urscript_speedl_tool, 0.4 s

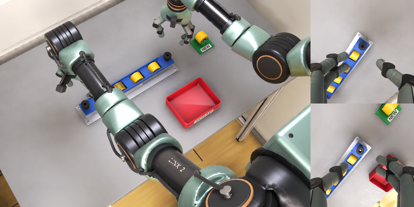R 83 944 685, -2 100 0, 97 2 -24, 52, tips 0 -35 146, 12 34 147, -12 34 147. L -193 944 498, 0 100 0, -92 0 39, 51, tips 0 35 146, 12 -34 147, -12 -34 147. Base. Camera 1127, 3 90 43, 100 -3 0

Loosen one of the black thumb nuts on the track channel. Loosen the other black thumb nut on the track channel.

speedl(in_tool([-0.005, -0.021, 0.003, -0.01, 0.00, 0.59]), a=5) # right
rq_move(150) # right
set_thumb([0.000, 0.000, 0.000]) # right
set_index([0.000, 0.000, 0.000]) # right
set_middle([0.000, 0.000, 0.000]) # right
speedl(in_tool([0.006, 0.005, -0.001, 0.01, 0.00, 0.63]), a=5) # left
rq_move(149) # left
set_thumb([0.000, 0.000, 0.000]) # left
set_index([0.000, 0.000, 0.000]) # left
set_middle([0.000, 0.000, 0.000]) # left
set_base([0.000, 0.000, 0.000])
